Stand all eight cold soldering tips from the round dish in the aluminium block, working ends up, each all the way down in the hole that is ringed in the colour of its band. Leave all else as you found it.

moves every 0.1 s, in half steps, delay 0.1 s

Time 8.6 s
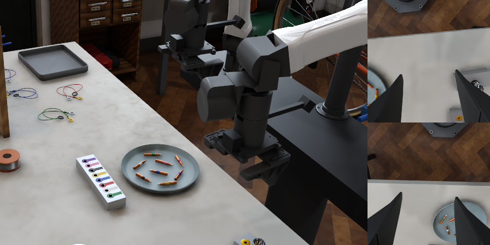C531 R522636524500600499553499415075 L548645450499600501552501415075

hold
R492506490500492502500
R479516475501482506500
R468524462502460511500
R464528453503436515500
R464526453504416517500
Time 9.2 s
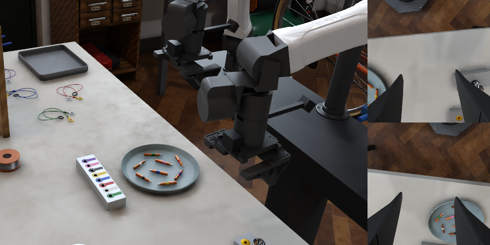C531 R519638520497600500564502423075 L548645450499600501552501415075

R465522455506408518500
R466522459510404519500
R468522462511404521460
R469522464513402522460
R469524464516402520460
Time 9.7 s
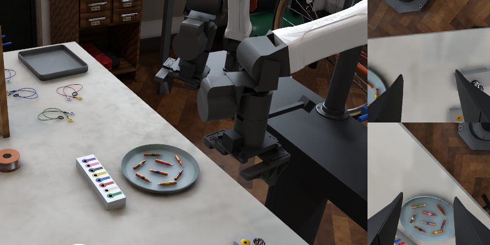C531 R512643512483599499597516481062 L548645450499600501552501415075

R471524466520404521467
R470526468524406522500
R471526466525406524500
R471524466527406525500
R471526465529406525500
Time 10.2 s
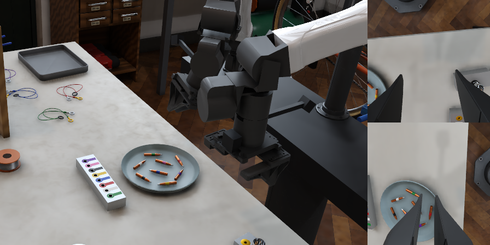C531 R505647504469595496581529550018 L548645450499600501552501415075

R471526465533408526500
R469528464537412527500
R470530462539414528500
R471532465539420526500
R476532470536432523500
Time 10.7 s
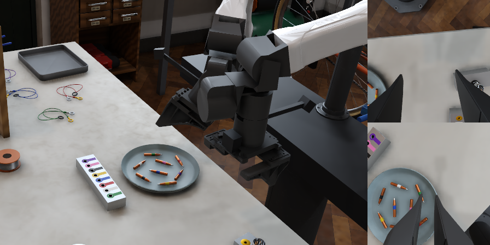C531 R499653497454589493526521594018 L548645450499600501552501415075

R483532477528448519500
R489532487520466513500
R495526495
R501518496505492503500
hold
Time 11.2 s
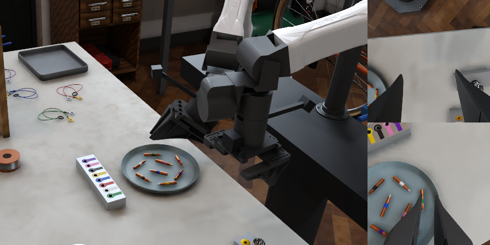C531 R496658493447585492496507600018 L548645449499600501552501415075

hold
hold
R504516499
R509526496
R510532494500500500500
R508534494
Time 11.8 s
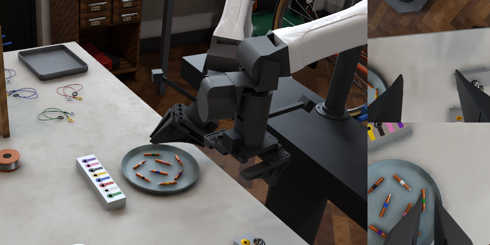C531 R497660492447585492495506600018 L548645450499600501552501415075

R506532491498500501500
R508532492
R507530496
R504526499500500500493
R502520500
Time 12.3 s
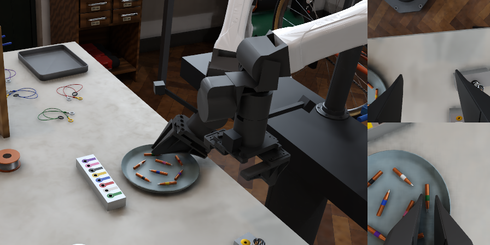C531 R498666491447584491495508600018 L548645450499600501552501415075

R502516499
R502514500
R501516502500500500489
R501518502
hold
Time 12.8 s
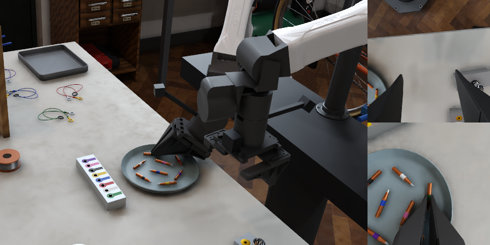C531 R498667490446584490495509599005 L548645450499600501552501415075

hold
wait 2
R499482498495506497500
R495450486482516496500
R492436471464534494500
R485438459448552494500
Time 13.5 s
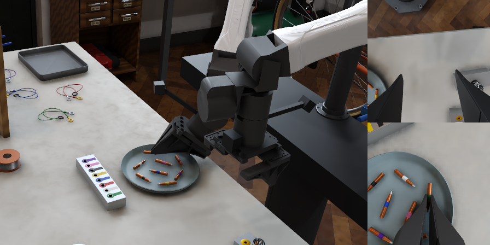C531 R497665489447584489501513599005 L548645449499600501552501415075

R481446450434564493500
R478458446429570489500
R478472446427570485500
R480484446428570481500
R479488448429568479500
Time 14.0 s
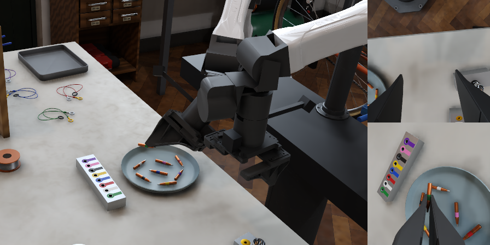C531 R493654479444579475545554571005 L548645449499600501552501415075

R479490448429568479500
R477488447427568479500
R478488446425566476500
R478490444424564474500
R476492443424564472500
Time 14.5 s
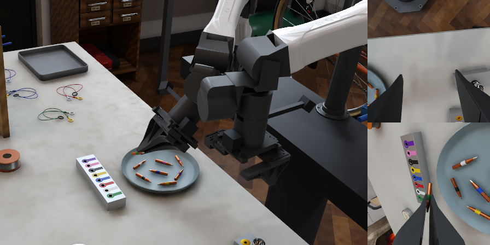C531 R489652468441572463576565506005 L548645450499600501552501415075

R475494441424562472500
R475498441425560470500
R475502441423558470500
R473506440423556468500
R472514444429550471500
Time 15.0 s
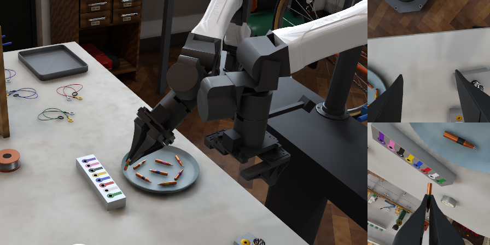C531 R484651457437562454575533442005 L548645449499600501552501415075

R471520448440540474500
R475522459459526482500
R478522470476516490500
R485514484
R492508492494504499500
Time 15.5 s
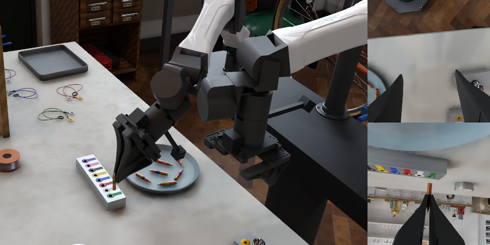C531 R479656448434555449561500420005 L548645450499600501552501415075

hold
hold
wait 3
R497510497501498502500
R497518497505494505500
R494520501507496506500
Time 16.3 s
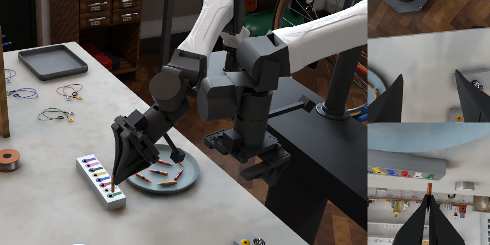C531 R480656447434555449560499420005 L548645449499600501552501415075

R495518503
R496514501
R496516501
R497518503500502498500
R505520503501502496500
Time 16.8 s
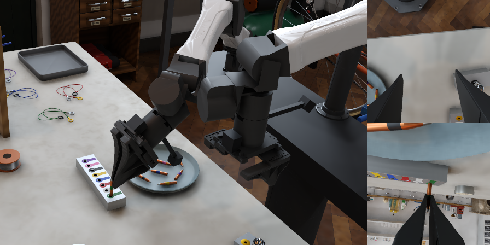C531 R479658447433554449562502421005 L548645449499600501552501415075

R503520505504500499500
R496522507510496502500
R501526506506500499500
R501528502501504496500
R501530502499508494500
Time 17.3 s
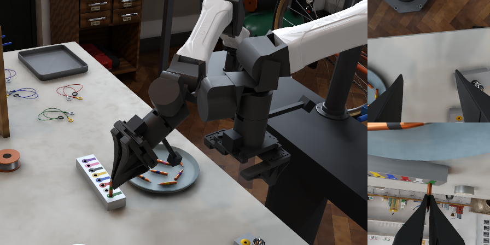C531 R479659447433554449562502422005 L548645450499600501552501415075

R503528503499508496500
hold
R497512505
hold
hold
R498498500500500500500
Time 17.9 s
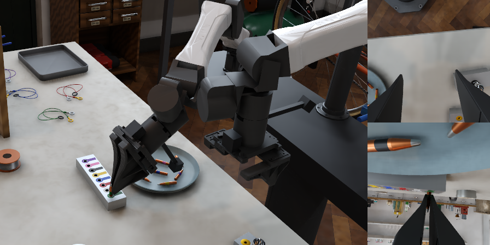C531 R479661447433555450559499419005 L548645449499600501552501415075

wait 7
R498498500500500500510
R498498500500500500506
R500498500
hold
hold
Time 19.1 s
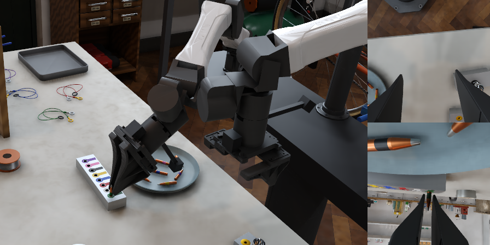C531 R479661447433555450559499419011 L548645450499600501552501415075

hold
R514480509502496499500
R530460521507490496500
R534450557526480484500
R537452589544470471506
R541484612558464456500
R537516624562462445500
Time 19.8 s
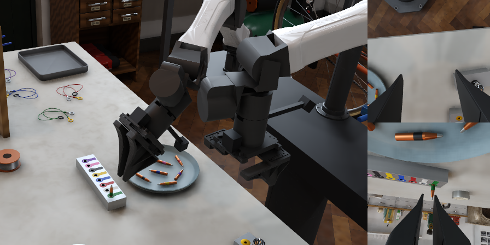C531 R483656455442566452567504426017 L548645450499600501552501415075

R526530615554470445500
R517536594542476450500
R512542564527486463500
R507544539518492477500
R504534519
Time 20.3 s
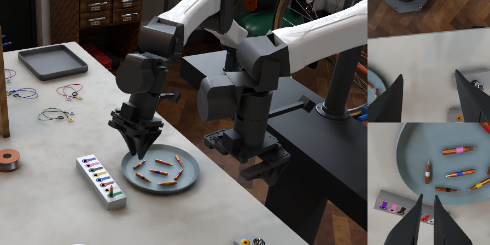C531 R489661476480594473582501443017 L548645450499600501552501415075

hold
hold
hold
R500516500500500498500
R500520498499498498500
R502522499499498498500
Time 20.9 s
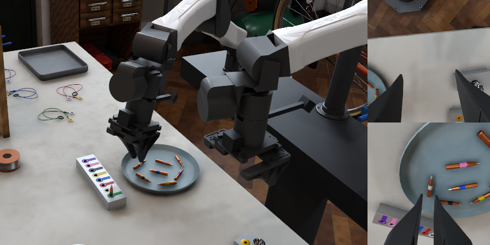C531 R489664478484596476583500444017 L548645449499600501552501415075

R502522500500498498493
R500518502
R496514501
R500510500498500500500
R500502500
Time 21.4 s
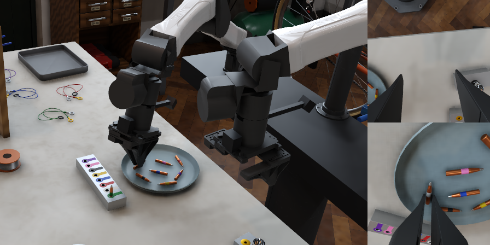C531 R489668478485596475583499445010 L548645450499600501552501415075

hold
R500502500498500500500
R500502500498500500490
hold
hold
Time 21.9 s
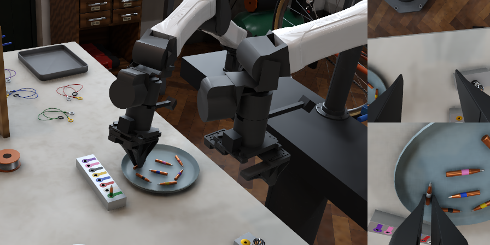C531 R489668478485595474583498445005 L548645450499600501552501415075

hold
R500502500
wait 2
R501476502500490500500
R506456508502476500500
R513450526508452502500
R521458540512428503500
R525468549512412503500
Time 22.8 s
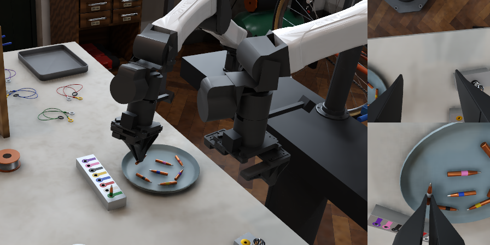C531 R491664480488596475590500456005 L548645450499600501552501415075

R527478551510404502500
R524486555506402499500
R523494559504402499500
R525500559503402497500
R525504559499402496500
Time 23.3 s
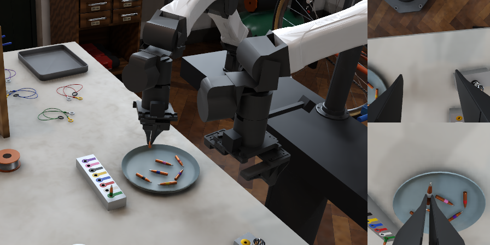C531 R495660491503598479598502522005 L548645450499600501552501415075

R523510559493404494500
R525514559491406496500
R523524553489416495500
R521532542489430495500
R515540530491452494500
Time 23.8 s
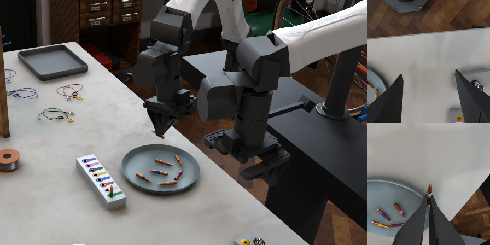C531 R501664504520597484561501580005 L548645449499600501552501415075

R510542519497474495512
R504528509
R501514502
hold
R503508507503502497500
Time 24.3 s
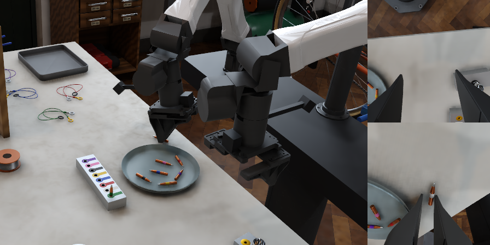C531 R503669507525596485542503590017 L548645450499600501552501415075

R501492506506514493500
R499474504511532490500
R498468500518562484500
R497472497526588477500
R498482500531606472500
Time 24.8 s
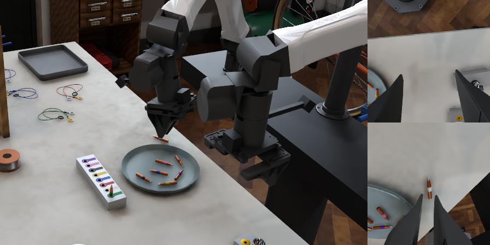C531 R502666508528595486562493578017 L548645450499600501552501415075

R500490502536614469500
R500494502538616468500
R500496502540616468500
R498498501542616469500
R498500501542616469500
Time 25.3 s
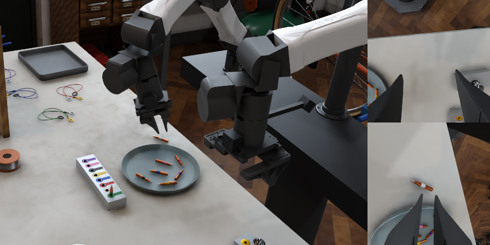C531 R502664508536592484593464503017 L548645450499600501552501415075

R498502501545616467500
R500504502545614465500
R500504502545612465500
R498502500545612465500
R498504500547610464500
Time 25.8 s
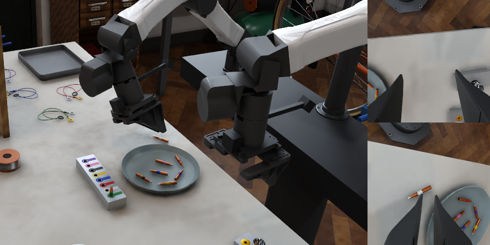C531 R502663508543588480550459424017 L548645450499600501552501415075

R498504501548608462500
R498502500546602463500
R496502499541592466500
R496504499533572475500
R496506499523550481500
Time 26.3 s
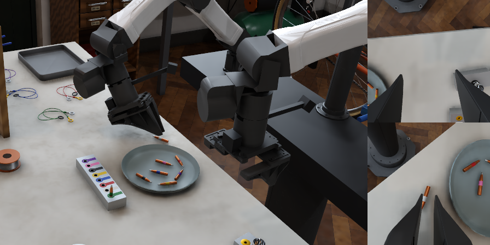C531 R502665508549584475473487404017 L548645450499600501552501415075

R498504500513528489500
hold
R498496500
hold
R498496500
R500500502
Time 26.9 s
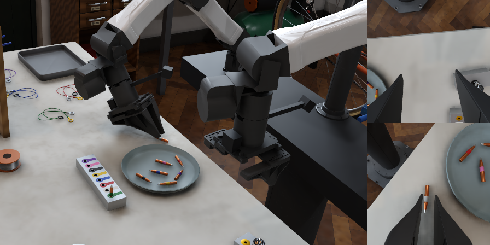C531 R501667509550583474458497409017 L548645449499600501552501415075

R501506504498500501500
R503514505498500500500
R503520505
R501518502500500498500
R503518503
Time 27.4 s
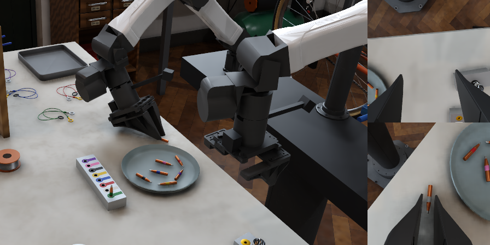C531 R502669509550583474458497409017 L548645450499600501552501415075

hold
R499514504500500498483
hold
R502514500500500500500
hold
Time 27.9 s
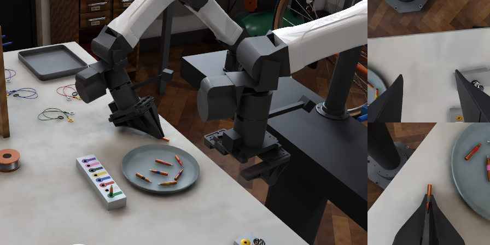C531 R502669509551582474458497409005 L548645450499600501552501415075

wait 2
R496480491498494510500
R491448475495484519500
R480432452490466541500
R470432427486448560500
R466442410480438575500
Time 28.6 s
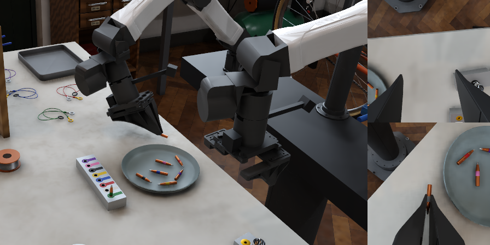C531 R501663505543588478470491405005 L548645450499600501552501415075

R464450401478436583500
R463458397480440586500
R461460394479444590500
R456466389479448592500
R455478385481454592500
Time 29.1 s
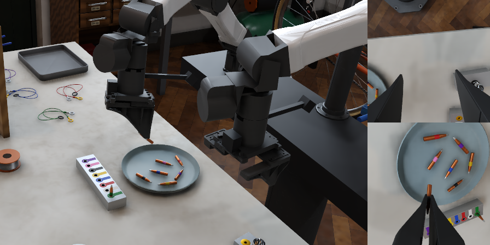C531 R493654484494596472525475407005 L548645450499600501552501415075

R449490375480460596500
R448500373480468596500
R447506377481480588500
R448510389483490574500
R459522421489498549500
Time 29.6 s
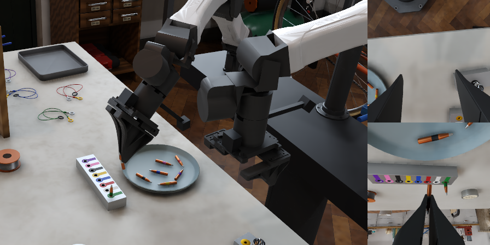C531 R481653459445569453559492420005 L548645450499600501552501415075

R472530454496500526500
R485522478
R494510488
R497500493497500503500
hold
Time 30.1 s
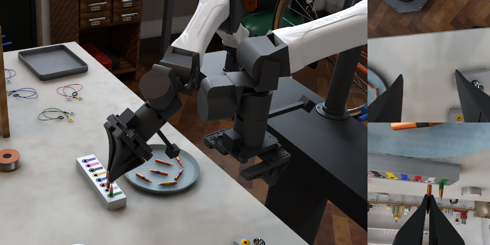C531 R476657451435558451560500420005 L548645450499600501552501415075

hold
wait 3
R501508506504500499500
R504514511507500497500
R506518510
R501518506504500499500
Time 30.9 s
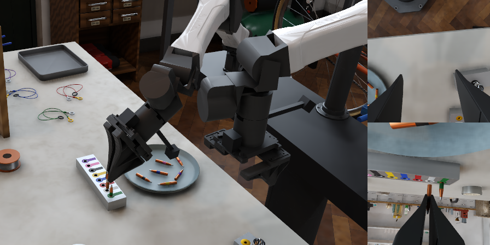C531 R477658451435558451560500420005 L548645450499600501552501415075

R497518505
R501516502
R503518503500502498500
R501520506501504496500
R500520508507500497500
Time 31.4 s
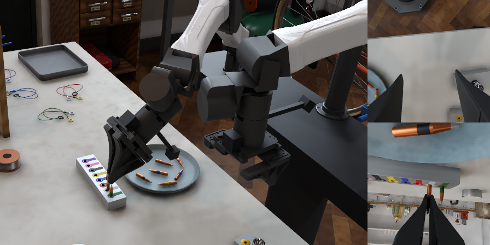C531 R477659451435559452560500420005 L548645450499600501552501415075

R500522508512494501500
R500524508510496500500
R503526505504500499500
R503530503501502496500
R499534506
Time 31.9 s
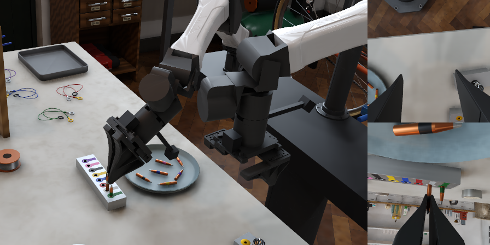C531 R477659451435559452560501420005 L548645450499600501552501415075

hold
hold
hold
R503520507505500497510
R503520507505500497506
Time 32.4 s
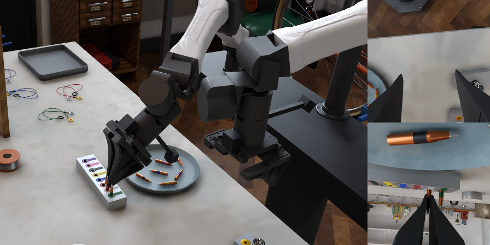C531 R476661451435559452560500420005 L548645450499600501552501415075

hold
hold
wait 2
R517488508504494499500
R535466516511486498500
R551452539527472498500
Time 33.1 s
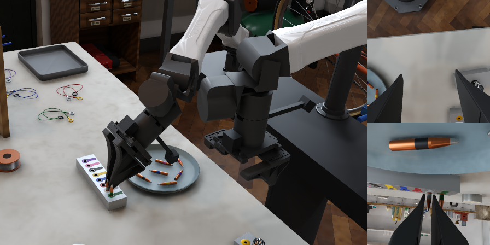C531 R477661451436559452560501420011 L548645450499600501552501415075

R566448550544456498500
R574458560556444497500
R577476565563436494500
R573498566566432491500
R570512568565430486506
